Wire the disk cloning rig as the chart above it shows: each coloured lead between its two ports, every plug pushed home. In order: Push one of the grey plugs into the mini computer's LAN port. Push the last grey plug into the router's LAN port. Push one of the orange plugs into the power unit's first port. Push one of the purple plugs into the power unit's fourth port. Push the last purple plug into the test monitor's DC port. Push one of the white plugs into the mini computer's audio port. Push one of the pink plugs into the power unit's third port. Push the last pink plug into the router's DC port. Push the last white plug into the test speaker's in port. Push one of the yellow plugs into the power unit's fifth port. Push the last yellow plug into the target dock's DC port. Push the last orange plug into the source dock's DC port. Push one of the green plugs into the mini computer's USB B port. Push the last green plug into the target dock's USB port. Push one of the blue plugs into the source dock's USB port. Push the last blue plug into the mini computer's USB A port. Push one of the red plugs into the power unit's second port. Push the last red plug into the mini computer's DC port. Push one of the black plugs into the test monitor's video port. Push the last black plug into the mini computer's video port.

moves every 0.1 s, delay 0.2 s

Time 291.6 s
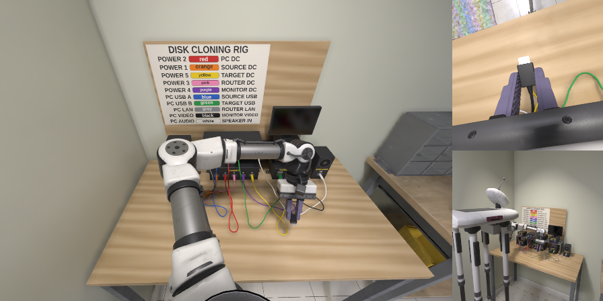C538 R553635326497591458400500506020e467570328

R486489516499461500500e466488478
R486490517500461500500e469487477
R487490517500462500500e471485476
R487490517500462500500e474484476
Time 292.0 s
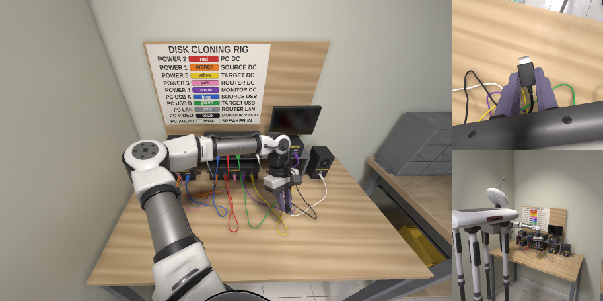C538 R547629333522591464415500447020e453566320

R487491518499462500500e477483476
R487492519499461500500e481480476
R487494518500461500500
R487493519500461500500e484486478
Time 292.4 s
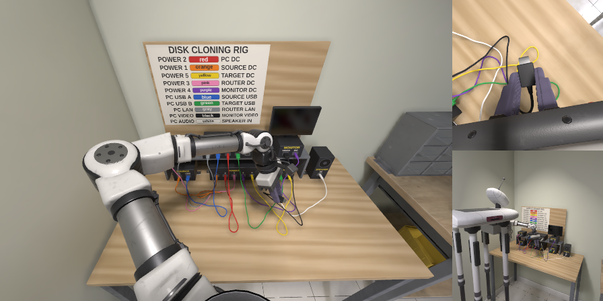C538 R542626341537591480454500411020e442560310

R487494519500462500500e485495482
R487495519499462500500e488498486
R487496519499461500500e490501489
R487496520499461500500e492505493
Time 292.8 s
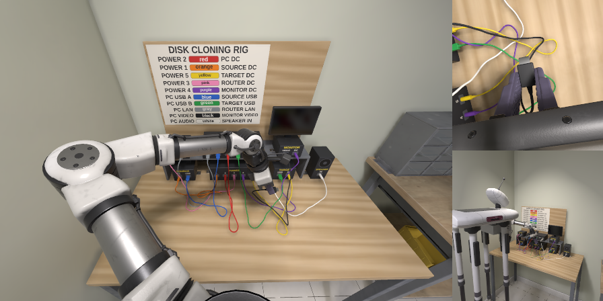C538 R537623347542591500499500400020e436554302

R488496520500461500500e499499497
R488497521500461500500e502498501
R489497520500461500500e505502506
R489498521499461500500e508505511
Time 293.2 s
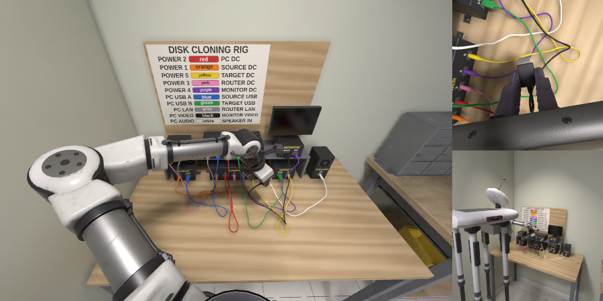C538 R532622356535591524556500417020e433554298

R489499523499461500500
R489499525499462500500e515498516
R488500529500463500500e517506520
R488502534500466500500e519506521
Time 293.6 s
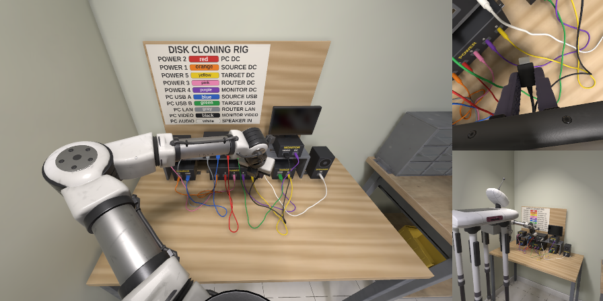C538 R527621365518591538591500458020e436554302

R489504540500474500500e521503520
R491504541500484500500e518504517
R494505536500492500500e514507514
R497506527e511507511
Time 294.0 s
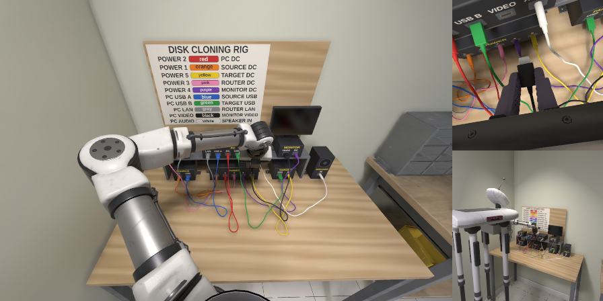C538 R523622379501591542600500498020e443556309

R499504515
R500502506
hold
hold
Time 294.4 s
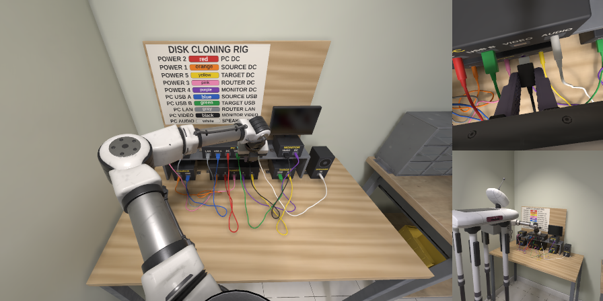C538 R522623388499591542600500503020e447558314

R500500505501500501500
R500501510
R500501512501500501500
R500501510
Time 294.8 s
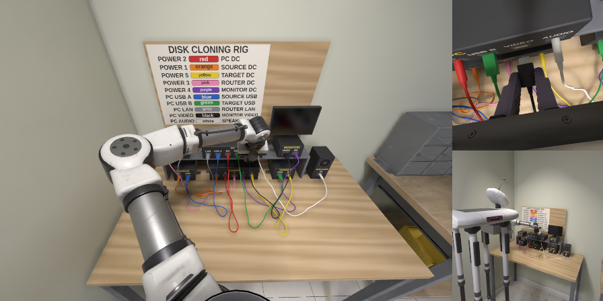C538 R522623389499591542600500502020e447559314

R500499509
R500499509
R500499511
R500499512
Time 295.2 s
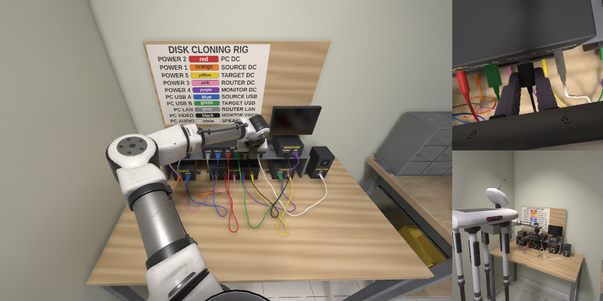C538 R521624394498591542600501503020e449560316

R500499511
hold
hold
R500500503
